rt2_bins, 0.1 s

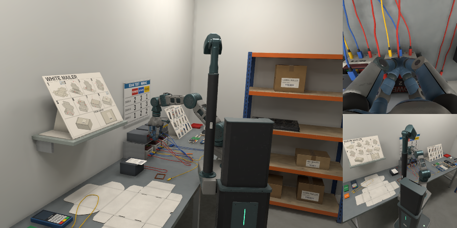R 499 470 160, 2 3 -100, -35 94 2, 0, tips 0 -8 160, 9 0 160, 0 8 160, -9 0 160. Base. Camera -1463 373 731, 98 -1 -20, 0 -100 3

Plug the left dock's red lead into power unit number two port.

0 128 128 128 128 128 128 255 128 123 133 133 128 136 128 132 136 123 128 136 128 128 128
